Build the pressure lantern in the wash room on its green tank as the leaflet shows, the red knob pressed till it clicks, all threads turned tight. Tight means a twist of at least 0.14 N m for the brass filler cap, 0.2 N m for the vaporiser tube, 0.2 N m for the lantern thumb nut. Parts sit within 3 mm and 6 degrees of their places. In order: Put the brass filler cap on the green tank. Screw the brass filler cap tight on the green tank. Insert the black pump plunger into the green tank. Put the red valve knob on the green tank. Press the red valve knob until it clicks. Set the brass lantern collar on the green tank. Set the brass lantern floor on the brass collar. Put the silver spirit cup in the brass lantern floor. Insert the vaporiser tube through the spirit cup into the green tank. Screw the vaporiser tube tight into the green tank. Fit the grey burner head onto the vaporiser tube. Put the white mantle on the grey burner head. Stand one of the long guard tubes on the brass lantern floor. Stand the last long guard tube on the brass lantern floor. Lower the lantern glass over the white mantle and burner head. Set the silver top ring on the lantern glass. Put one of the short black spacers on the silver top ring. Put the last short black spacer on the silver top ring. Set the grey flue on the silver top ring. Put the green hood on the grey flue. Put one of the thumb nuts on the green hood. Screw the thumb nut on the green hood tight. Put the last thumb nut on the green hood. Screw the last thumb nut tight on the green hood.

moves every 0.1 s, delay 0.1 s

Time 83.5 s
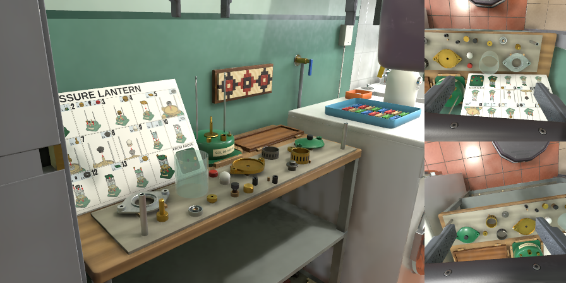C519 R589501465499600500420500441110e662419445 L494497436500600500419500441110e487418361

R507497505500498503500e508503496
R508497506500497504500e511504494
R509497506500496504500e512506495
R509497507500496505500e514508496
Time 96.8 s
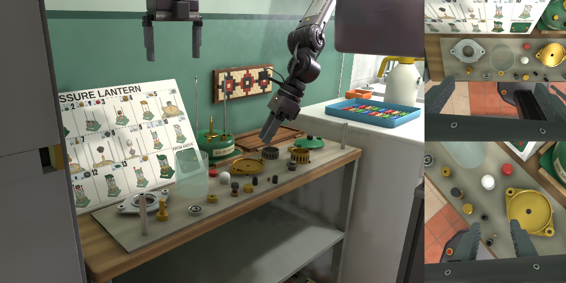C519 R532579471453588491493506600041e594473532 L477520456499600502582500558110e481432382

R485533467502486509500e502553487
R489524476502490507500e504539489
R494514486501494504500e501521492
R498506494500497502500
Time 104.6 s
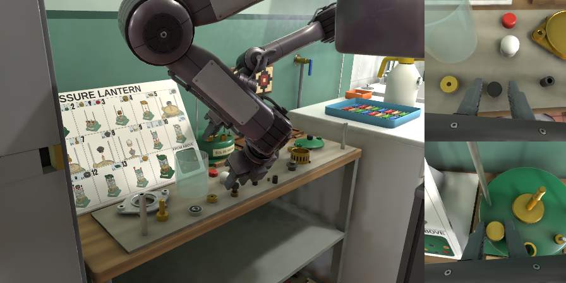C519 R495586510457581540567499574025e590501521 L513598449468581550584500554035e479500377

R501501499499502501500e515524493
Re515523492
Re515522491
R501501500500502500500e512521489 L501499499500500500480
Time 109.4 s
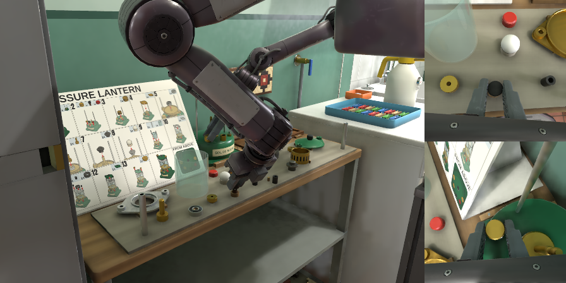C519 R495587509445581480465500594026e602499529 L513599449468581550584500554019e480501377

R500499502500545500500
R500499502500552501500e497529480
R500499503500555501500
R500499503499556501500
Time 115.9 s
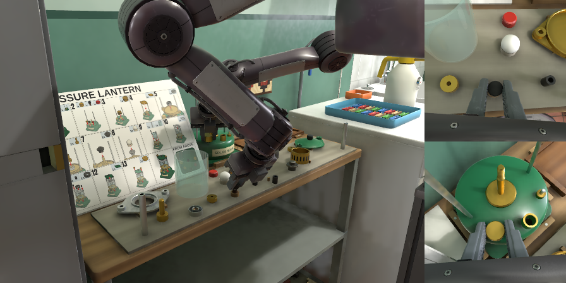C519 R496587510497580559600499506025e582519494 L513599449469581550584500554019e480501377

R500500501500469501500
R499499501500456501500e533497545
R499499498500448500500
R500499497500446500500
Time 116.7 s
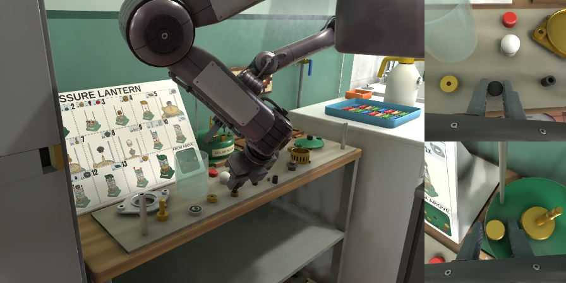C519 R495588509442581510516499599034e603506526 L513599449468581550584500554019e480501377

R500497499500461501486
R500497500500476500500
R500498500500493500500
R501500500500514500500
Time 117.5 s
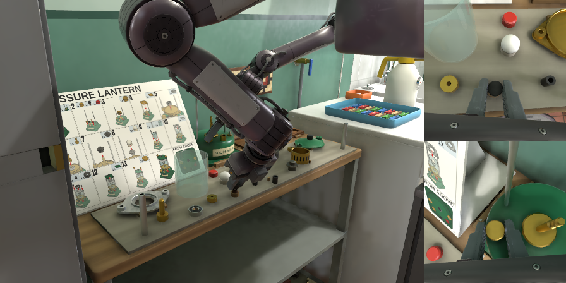C519 R495587509443581513520499598026e603503528 L513599449468581550584500554019e480501377

R501499503500555500500
R501499503500555501500
R502499503500554501500
R503499502500548501500
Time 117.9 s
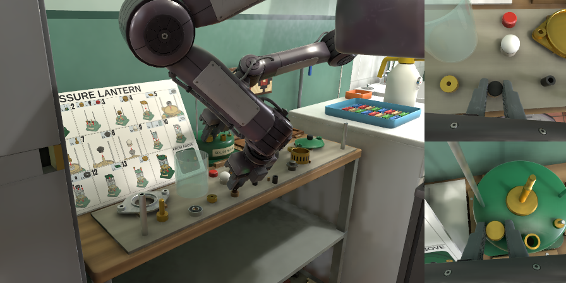C519 R495587510470581551586499551026e594517511 L513599449468581550584500554019e480501377

R503499501500540501510
R503499500500524500508
R503499500500510500500
R502499500
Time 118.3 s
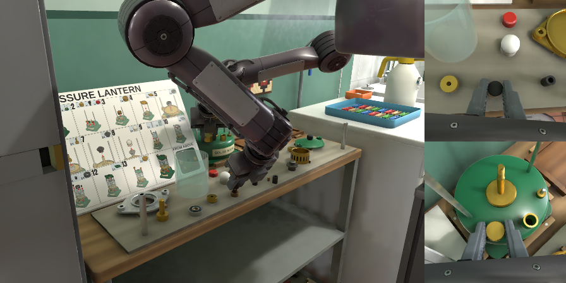C519 R496587511498581559600499505025e582519494 L513599449468581550584500554019e480501377

hold
hold
hold
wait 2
R500499500500485501500
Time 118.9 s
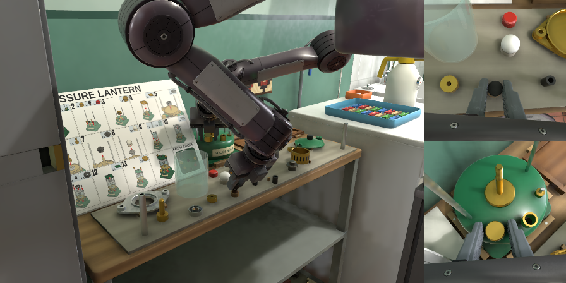C519 R496587511498581559600499504034e581519493 L513599449468581550584500554019e480501377

R499499500500469501500
R500499501500457500500e531497543
R499499500500449500500
R500500498500446500500
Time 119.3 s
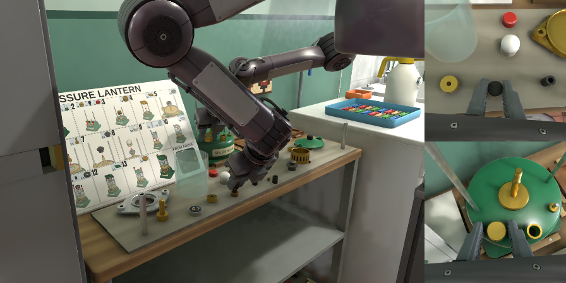C519 R495587510479581556594500535034e591519506 L513599449468581550584500554019e480501377

R501500497500446500500e524466546
R500500497499446500500
R500499497499446500500
R501498498500453500500
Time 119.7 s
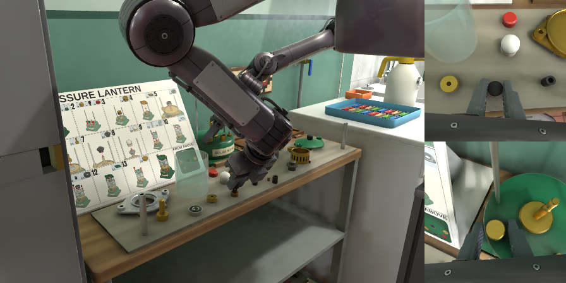C519 R495588509446581524539499592034e602505526 L513599449468581550584500554019e480501377

R501498499500463501487
R500498499499478501500
R500498500499494500500
R500499500500512500500
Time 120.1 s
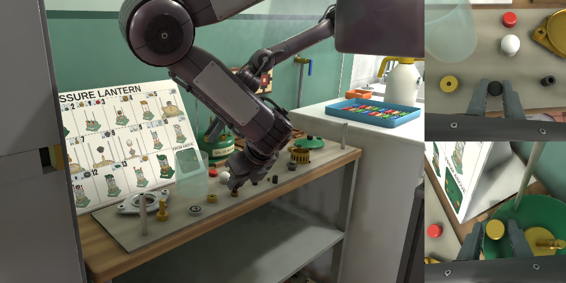C519 R495587509443581485474500597034e602498530 L513599449468581550584500554019e480501377

R500499501500529500500
R500499502500543500500
R501499503500551500500
R501499503500555500500
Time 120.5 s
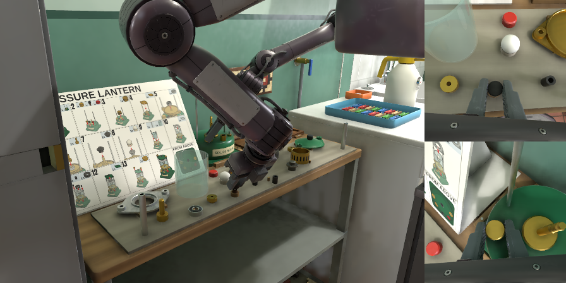C519 R495587509442581508513500599026e603503528 L513599449468581550584500554019e480501377

R501499503500556501500e476536457
R501498503500556501500
R502498503500554501500
R503499503500547501500
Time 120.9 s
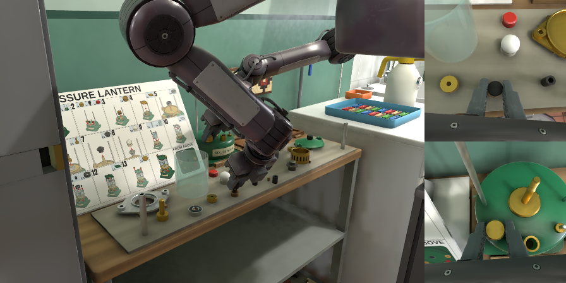C519 R495587510467581548582499557026e593517510 L513599449468581550584500554019e480501377

R503499502500538501510
R503499501501523500508
R502499501501507500500
R501499502500488501500
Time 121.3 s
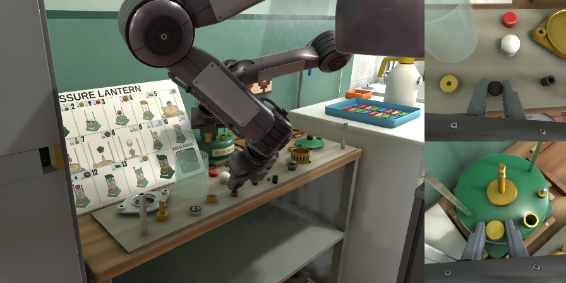C519 R496587510498581559600499506026e582518494 L513599449468581550584500554019e480501377

R500499501500471501500
R500498500500457501500
R499499498500449500500e531483553
R500500498500446499500
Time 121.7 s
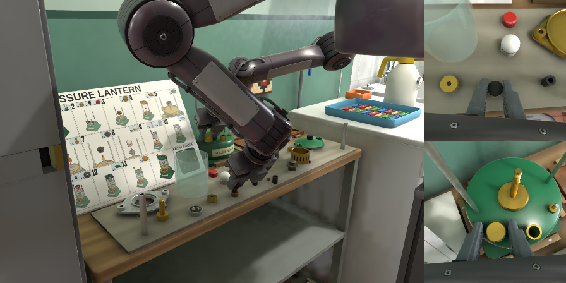C519 R495587511474580554590500544034e590518506 L513599449468581550584500554019e480501377

R500500497499445500500
R500499497499445500500
R500498497499447500500
R499498498499454501500
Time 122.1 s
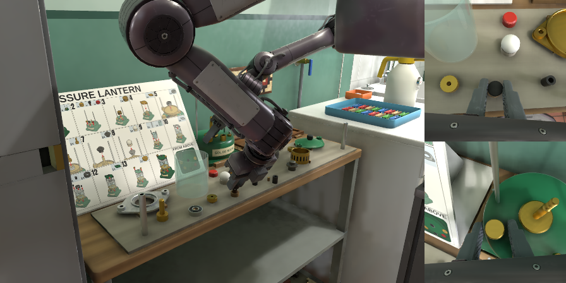C519 R495588509444581517528499596034e601504526 L513599449468581550584500554019e480501377

R499498499500463501486
R500497499500478501500
R500497500499494500500
R501500501500513500500
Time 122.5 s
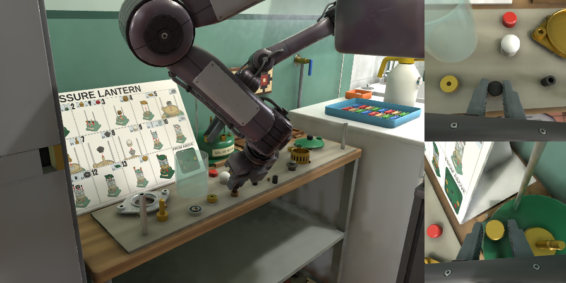C519 R495587509443581485474499597034e601496530 L513599449468581550584500554019e480501377

R500500501500529500500
R501500502500542500500
R501500503500551500500
R501500503500555500500e483534468
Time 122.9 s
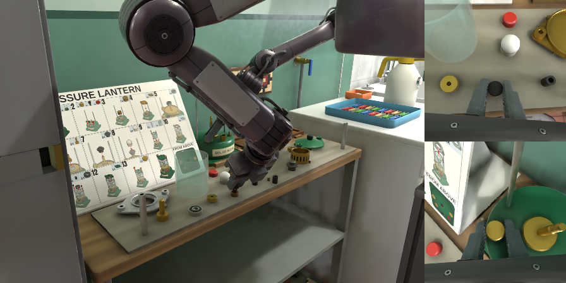C519 R495587509442581508512499599025e602501528 L513599449468581550584500554019e480501377

R501500503500556501500
R501499503500555501500
R502499503500554501500
R503500502500547501500
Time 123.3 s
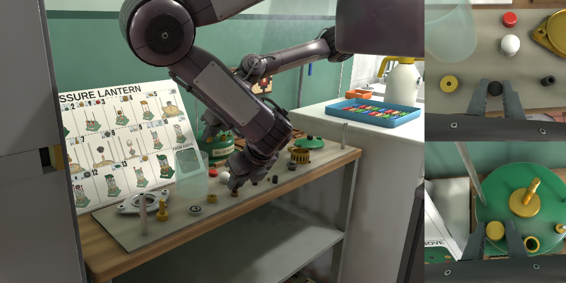C519 R495587510467581549582499557025e592516511 L513599449468581550584500554019e480501377

R503500502500537501510
R503500501500522501509
hold
R501500501500488501500
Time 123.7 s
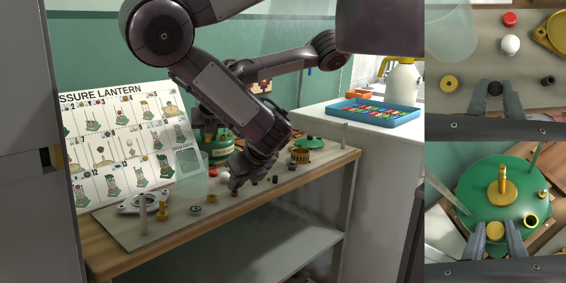C519 R496587510497580559600499506025e581518494 L513599449468581550584500554019e480501377

R500499501500471501500
R499498501500458501500
R498499499500449500500e530482553
R500500498500446499500
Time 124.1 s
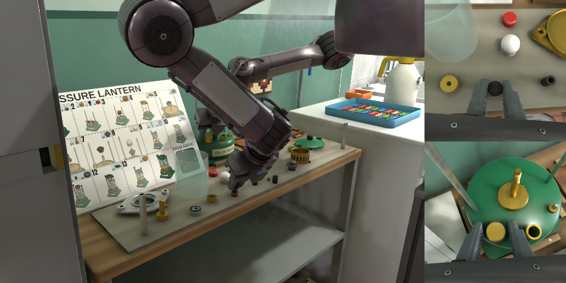C519 R495587511474580554590500543034e590517506 L513599449468581550584500554019e480501377

R500500497499446500500
R500499497499445500500
R500498497499446500500
R500497498499453501500
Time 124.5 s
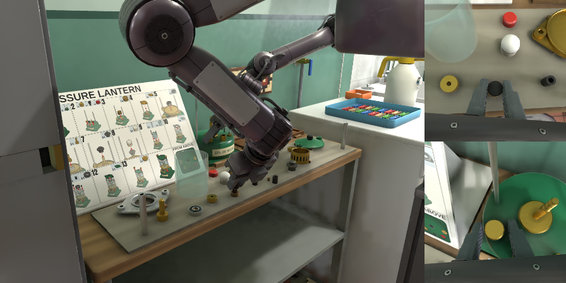C519 R495588510444581518529499596034e600503526 L513599449468581550584500554019e480501377

R500497498499463501486
R500498499500478501500
R499498500500494501500
R500499500500513500500
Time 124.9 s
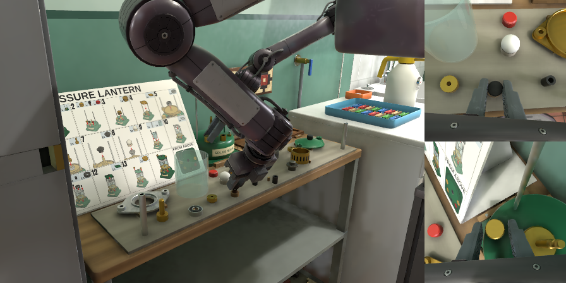C519 R495588509443581486476500597034e601496530 L513599449468581550584500554019e480501377

R501499501500529500500
R501500502500542500500
R501500503500551500500
R501500503500555500500
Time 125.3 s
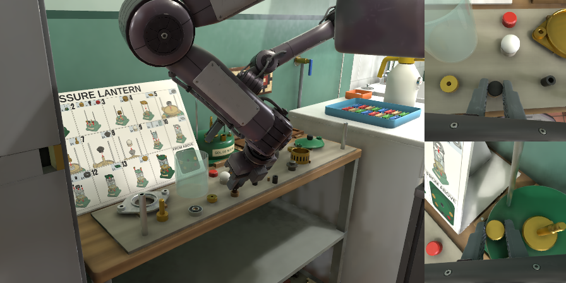C519 R495587509441581502503500600026e602500528 L513599449468581550584500554019e480501377

R501500503500556501500
R501499504500556501500
R501499504500554501500
R502499503500547501500
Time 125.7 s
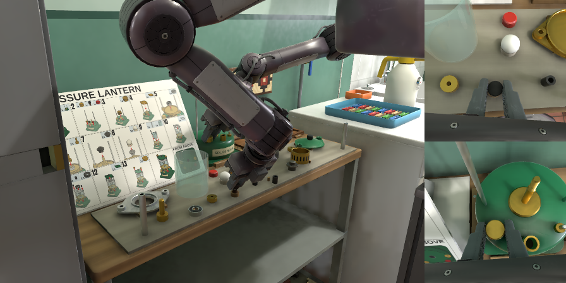C519 R495587510467581549582499557025e592515511 L513599449468581550584500554019e480501377

R503500502500538501510
R503500502500523501509
R503500502500509500500
hold
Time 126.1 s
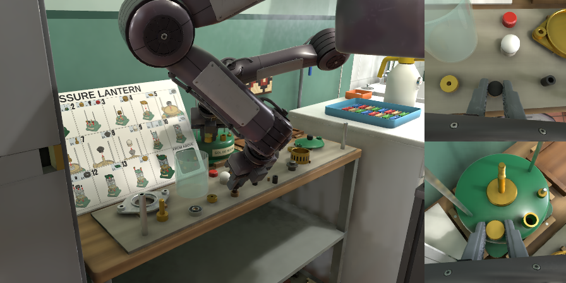C519 R496587510497581559600499506025e581517494 L513599449468581550584500554019e480501377

hold
R501498499501500501500
hold
hold
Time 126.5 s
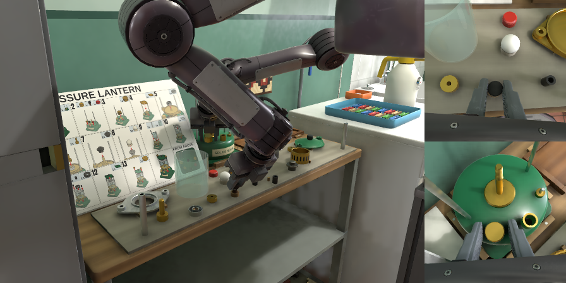C519 R496588511498581559600499504034e580517493 L513599449468581549584500554019e480501377

hold
R500499501500484500500
R499499501500467500500e526504535
R500499501500455501500
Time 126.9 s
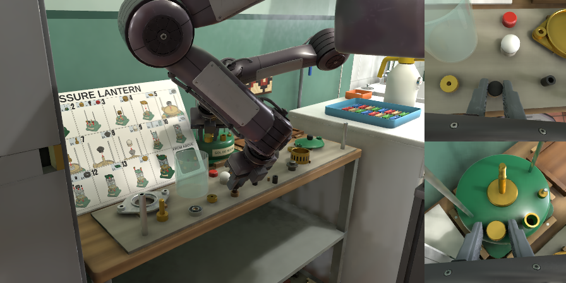C519 R495587510492580559599500514034e582518496 L513599449469581550584500554019e480501377

R500499499499449500500
R500500497499446499500
R500500496500445500500
R500500497500445500500e520466534
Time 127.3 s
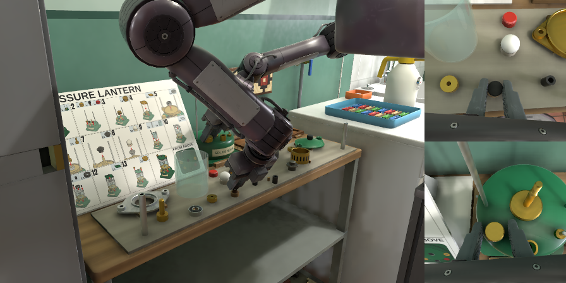C519 R495587510455581538563499577034e595509519 L513599449468581549584500554019e480501377

R500499497499446500500
R500498498499452501500
R500497499499461501486
R501498499499476500500
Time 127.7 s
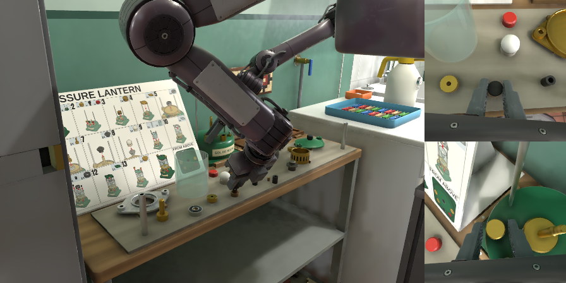C519 R495588509441581494489499599034e601497530 L513599449468581550584500554019e480501377

R501498500500493500500
R500499500500514500500
R500499501500532500500
R500500502500545500500
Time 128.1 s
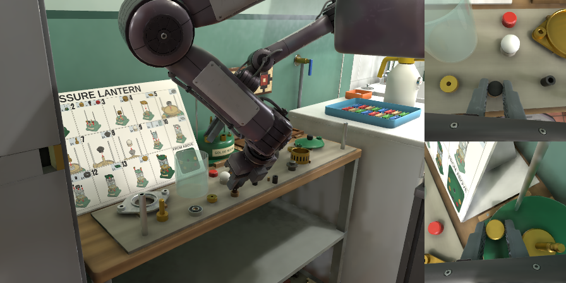C519 R495588509443581487477500597026e601495530 L513599449468581550584500554019e480501377

R500500503500552500500
R501500503500555501500
R501499503500556501500
R500499504500555501500
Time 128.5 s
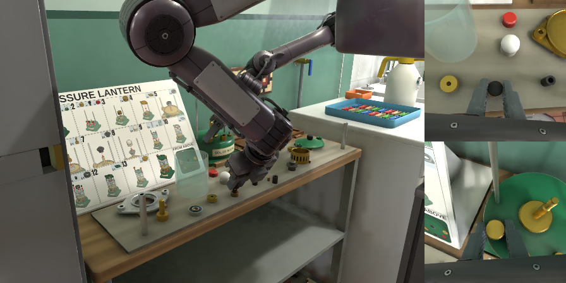C519 R495588510446581524540499592026e598506523 L513599449468581550584500554019e480501377

R501499504500554501500
R502499503500549501500
R503499503500540501510
R503500502500524501508
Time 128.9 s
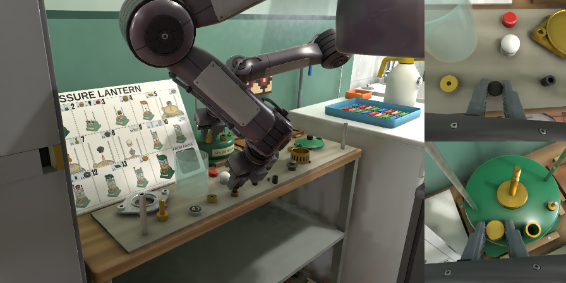C519 R496588510485581557597499526026e584518500 L513599449468581550584500554019e480501377

R502500502501508501500
R501499502501487501500
R500498500500469501500
R500499500500456500500e530493547
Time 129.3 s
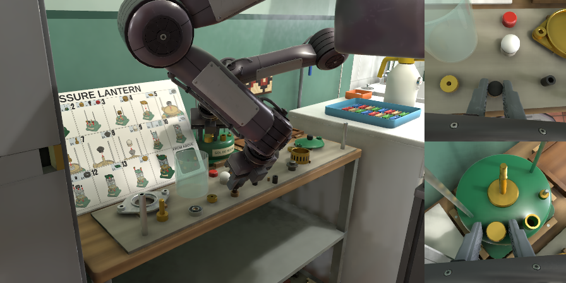C519 R495588511492580559599500514035e582517497 L513599449469581550584500554019e480501377

R499499499500449500500
R499500497500446500500
R500500497499445500500
R500499497499445500500
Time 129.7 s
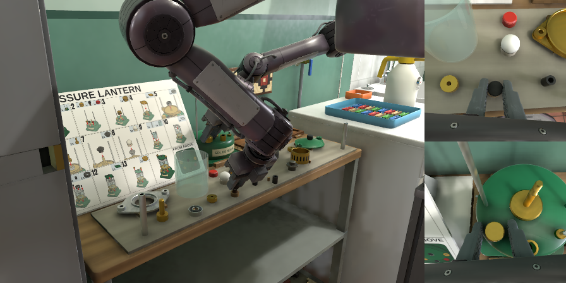C519 R495588510454580538564499577034e595509519 L513599449468581549584500554019e480501377

R500498497499446500500
R500498498500452501500
R499497499500461501481
R499497499499476501500
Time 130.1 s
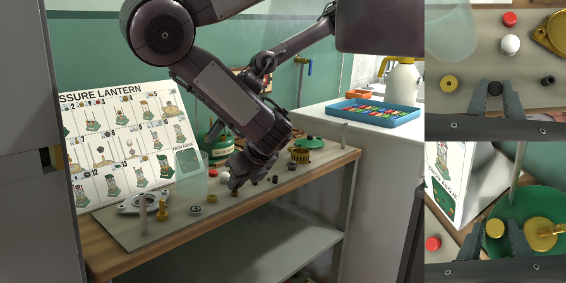C519 R495588509442581494489499599034e600495530 L513599449468581550584500554019e480501377

R500498500499493501500
R500499500500514500500
R500499501500532500500
R501500502500545500500
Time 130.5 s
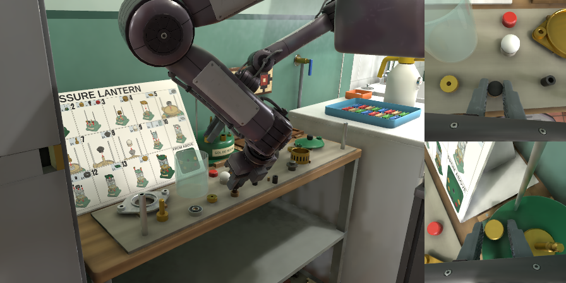C519 R495588509443581487477500597026e600494530 L513599449468581550584500554019e480501377

R501500503500552500500
R501500503500554500500
R501499503500555500500
R501499504500556500500e473539447
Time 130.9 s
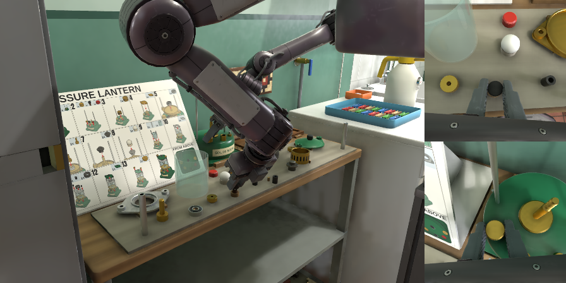C519 R495588510449581529549500587025e597505523 L513599449468581550584500554019e480501377

R502498504500555501500e470532440
R503499503500550501500
R504499500500540501510
R504499498500525500508
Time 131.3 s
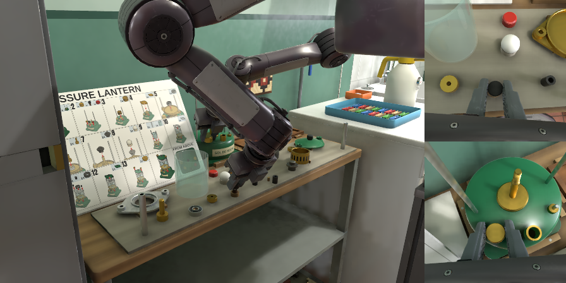C519 R495588511485581557597500526026e584517500 L513599449468581550584500554019e480501377

R503499498500509500500
R501499500500488501500
R500499500500470501500
R499498500500456501500
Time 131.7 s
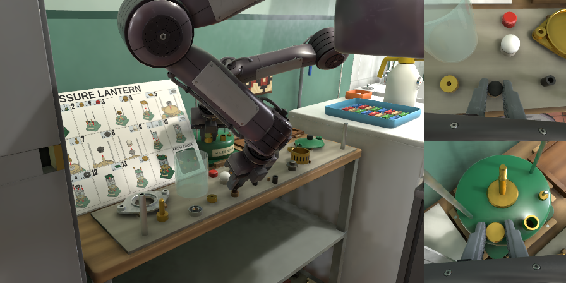C519 R496588511492581558599500514026e582517497 L513599449469581550584500554019e480501377

R499498499501448500500
R500499498501445500500e526464554
R501500497500445500500
R501500497499445500500
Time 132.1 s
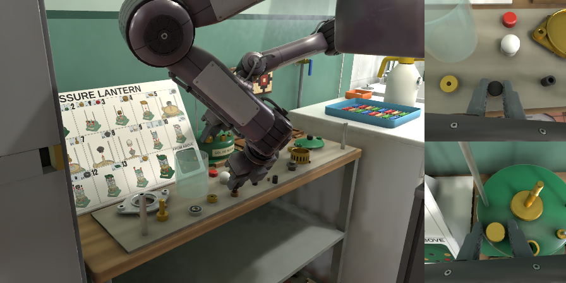C519 R495587510459580543571500570034e594508519 L513599449468581550584500554019e480501377

R501499497500446500500
R501498498500451501500
R501498499499460501481
R501498500499476500500
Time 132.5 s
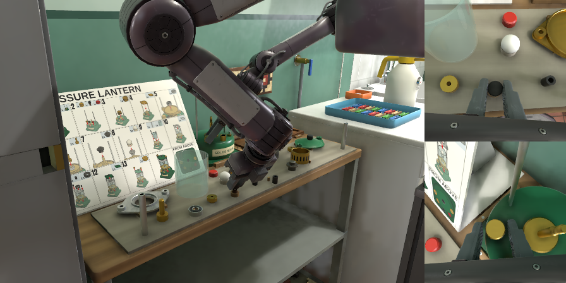C519 R495588509441581494489499599034e600494530 L513599449468581550584500554019e480501377

R501498500500493500500
R501499500500514500500
R501499502500532500500
R501499502500545500500
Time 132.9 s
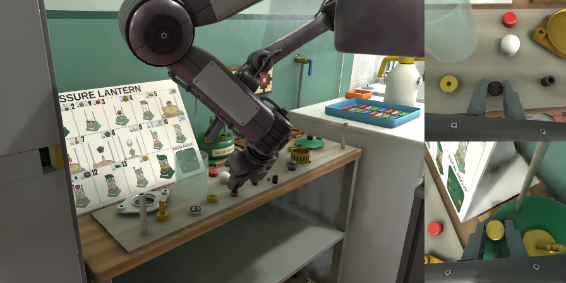C519 R495588509443581487478500597025e599493530 L513599449468581550584500554019e480501377

R501500503500552500500
R501499503500555500500
R502499504500557500500
R502499504500557501500
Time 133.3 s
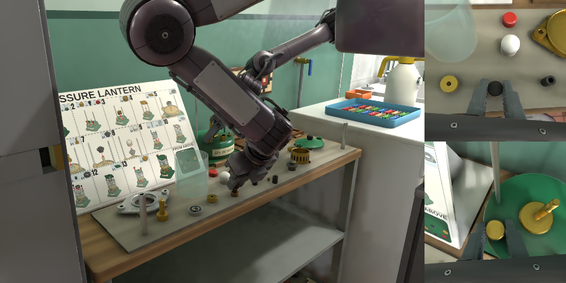C519 R495588510449581529548499588026e596504523 L513599449468581550584500554019e480501377

R503499503500555501500
R505499501500550501500
R505499499500540501510
R504499498500525500508
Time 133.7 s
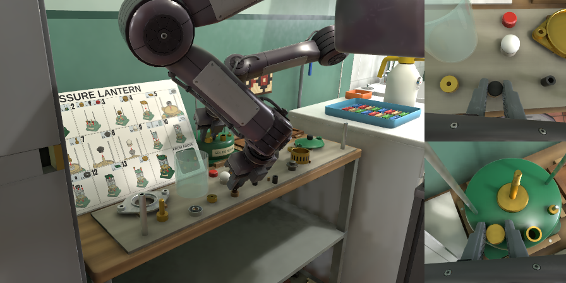C519 R495588511485581557596499526026e583516501 L513599449468581550584500554019e480501377

R503499498500512500500
hold
hold
R502499500
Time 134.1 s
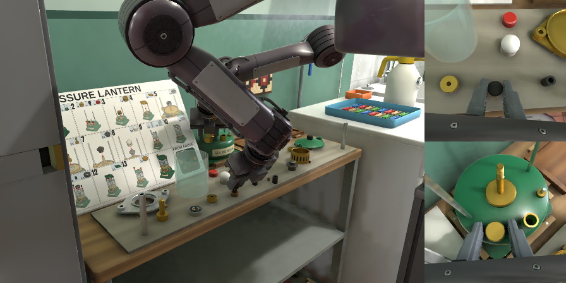C519 R496588511498581559600500504034e579515493 L513599449468581550584500554019e480501377

hold
R502499500
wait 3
R500499500500486500500
R499498500500470501500e523504533
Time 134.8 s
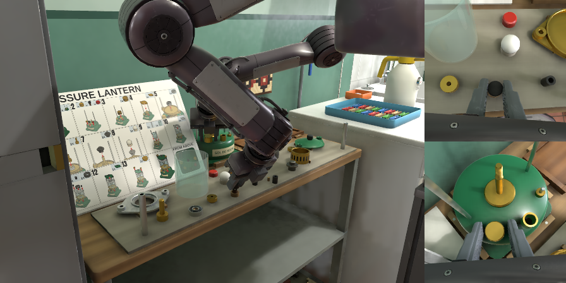C519 R496588510496581559600500506034e579515493 L513599449468581550584500554019e480501377

R499498501500457501500
R499499500500449500500
R500501498500446499500
R501501496499445499500e524462546
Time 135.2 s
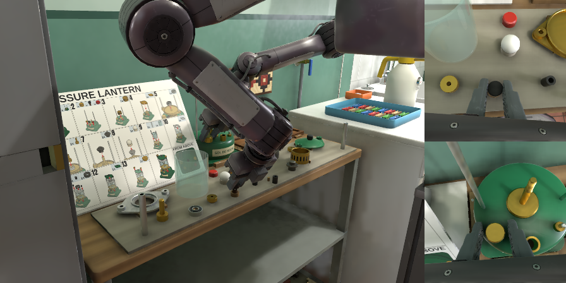C519 R495587511460580544573499568034e590511513 L513599449468581550584500554019e480501377

R501500497499445500500
R500498497499446501500
R500498498499454501500
R499498499499464501481
